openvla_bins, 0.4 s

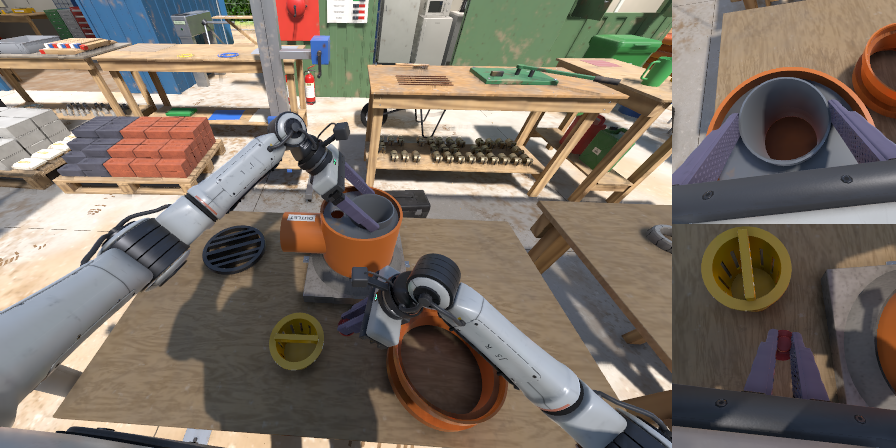R 23 216 529, -44 53 73, 30 -68 67, 16. L 83 -38 589, 68 53 51, -3 71 -70, 108. Base. Camera 612, 0 -70 -71

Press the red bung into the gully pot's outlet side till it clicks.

128 128 128 128 128 128 0 128 129 129 127 128 129 179 128 128 128
